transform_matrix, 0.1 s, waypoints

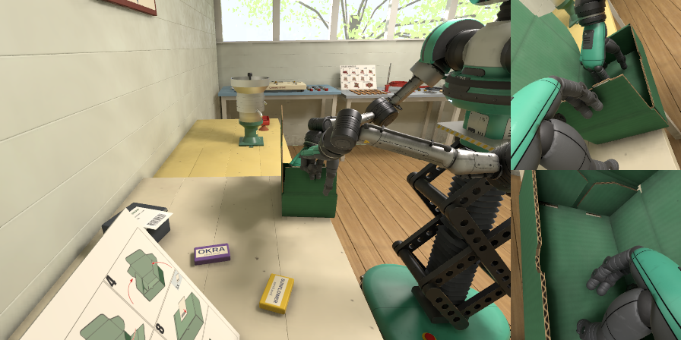R 533 -27 19, -4 -5 -100, 66 75 -6, 36, tips 15 21 125, 23 71 126, 6 73 126, -10 40 66, -21 39 60. L 532 171 137, 2 -13 -99, -19 97 -13, 60, tips 15 -9 124, 25 -85 126, 6 -84 125, -10 -40 66, -21 -39 59. Base. Camera 703 855 470, 0 -92 -40, -100 1 -1
right matrix: -0.754 0.656 -0.035 0.533 0.657 0.752 -0.048 -0.027 -0.005 -0.060 -0.998 0.019; gripper: 0.036; thumb: 0.015 0.021 0.125; index: 0.023 0.071 0.126; middle: 0.006 0.073 0.126; ring: -0.010 0.040 0.066; little: -0.021 0.039 0.060
left matrix: -0.982 -0.190 0.024 0.532 -0.191 0.973 -0.128 0.171 0.001 -0.130 -0.991 0.137; gripper: 0.060; thumb: 0.015 -0.009 0.124; index: 0.025 -0.085 0.126; middle: 0.006 -0.084 0.125; ring: -0.010 -0.040 0.066; little: -0.021 -0.039 0.059
base: 0.000 0.000 0.000

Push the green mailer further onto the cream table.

right matrix: -0.753 0.654 -0.074 0.528 0.658 0.748 -0.084 -0.033 0.000 -0.112 -0.994 -0.002; gripper: 0.042; thumb: 0.015 0.020 0.125; index: 0.025 0.081 0.127; middle: 0.006 0.073 0.127; ring: -0.010 0.041 0.065
left matrix: -0.995 -0.100 0.018 0.536 -0.102 0.983 -0.155 0.154 -0.002 -0.156 -0.988 0.134; index: 0.024 -0.085 0.125; middle: 0.006 -0.085 0.125; little: -0.022 -0.039 0.059
